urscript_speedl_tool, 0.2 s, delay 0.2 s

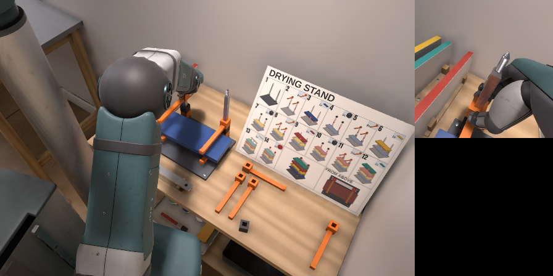R -68 721 745, -31 93 20, 57 1 82, 20, tips 15 28 124, 24 63 125, 6 63 125. Base. Camera 874, 0 79 61, 100 -1 0

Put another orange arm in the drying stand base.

speedl(in_tool([-0.019, 0.000, 0.043, 0.00, 0.00, 0.00]), a=5)
rq_move(242)
set_thumb([0.002, 0.008, -0.003])
set_index([0.000, 0.000, 0.000])
set_middle([-0.001, -0.006, -0.001])
set_base([0.000, 0.000, 0.00])
